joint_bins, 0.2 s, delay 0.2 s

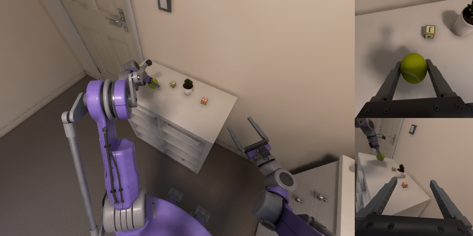R joints 5 7 148 92 54 65, 417 -22 999, 65 76 -7, 74 -60 31, 80. L joints 39 34 119 30 61 129, 525 526 853, 53 -4 -85, -7 -100 0, 57. Torso joints 277. Camera 17 36 1540, 45 28 -85, 53 -85 0

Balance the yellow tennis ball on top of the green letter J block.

128 128 128 128 128 128 255 122 132 124 127 125 132 176 128
